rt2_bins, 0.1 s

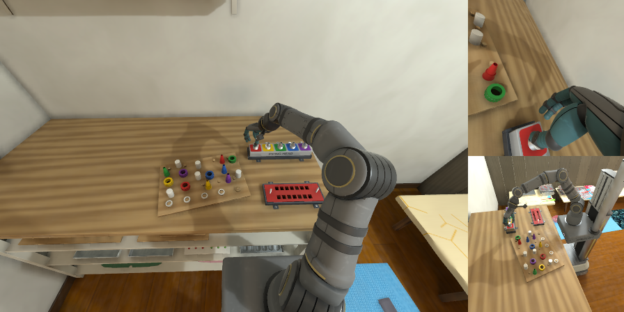R 588 64 87, 1 1 -100, 80 59 1, 30, tips 12 18 104, 20 60 105, 6 60 105. Base. Camera 21 156 584, 70 -2 -72, -3 -100 0

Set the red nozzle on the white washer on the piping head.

0 122 146 125 128 130 120 163 128 128 128 128 128 128 128 128 128 128 128 128
